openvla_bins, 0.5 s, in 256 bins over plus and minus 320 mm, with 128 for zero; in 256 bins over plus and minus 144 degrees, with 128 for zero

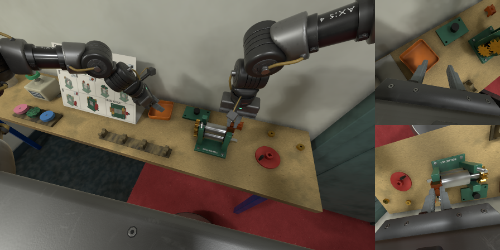R 161 -6 568, 1 59 81, -96 -22 18, 13. L -124 -87 684, 44 31 84, 48 71 -51, 48. Base. Head 12 54. Camera 1485, 0 -58 -81

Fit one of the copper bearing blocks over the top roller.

128 133 134 128 128 128 0 128 128 128 128 128 128 110 128 128 128 128 128
